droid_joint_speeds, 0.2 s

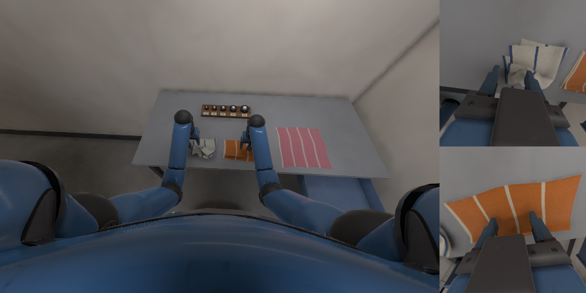R joints -10 17 89 0 -106 13, 531 -138 837, 0 0 -100, -5 -100 0, 70. L joints -4 14 100 0 -110 4, 525 182 872, 8 -1 -100, 0 -100 1, 56. Torso joints 677. Base. Camera 97 4 1586, 50 3 -87, 6 -100 0

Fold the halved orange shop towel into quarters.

[-0.01, -0.09, -0.11, 0.00, 0.19, -0.03, 0.26, 0.00, 0.01, -0.01, 0.00, 0.00, 0.00, 0.41, 0.000, 0.000, 0.000, 0.00]
